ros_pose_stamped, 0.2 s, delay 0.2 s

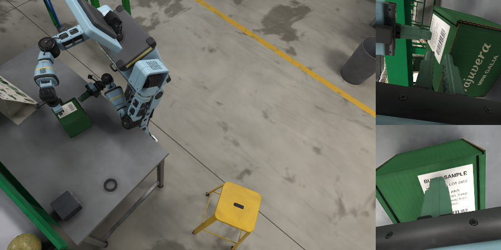R 515 -13 158, 1 -1 -100, 0 -100 1, 0. L 368 -24 167, 97 0 -26, -26 0 -97, 14. Base. Camera 528 1042 1647, -35 -31 -88, -78 62 9
right_pose: {position: {x: 0.5152, y: -0.0130, z: 0.1577}, orientation: {x: 1.000, y: 0.002, z: 0.004, w: 0.004}}
right_gripper: {position: 0.0000}
left_pose: {position: {x: 0.3679, y: -0.0244, z: 0.1674}, orientation: {x: -0.562, y: 0.561, z: -0.431, w: 0.428}}
left_gripper: {position: 0.0141}
base: {forward: 0.0000, left: 0.0000, turn_left: 0.000}

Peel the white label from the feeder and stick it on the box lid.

right_pose: {position: {x: 0.5151, y: -0.0130, z: 0.1556}, orientation: {x: 1.000, y: 0.002, z: 0.001, w: 0.004}}
left_pose: {position: {x: 0.3637, y: -0.0240, z: 0.1433}, orientation: {x: -0.549, y: 0.549, z: -0.446, w: 0.445}}
base: {forward: 0.0001, left: 0.0000, turn_left: 0.000}
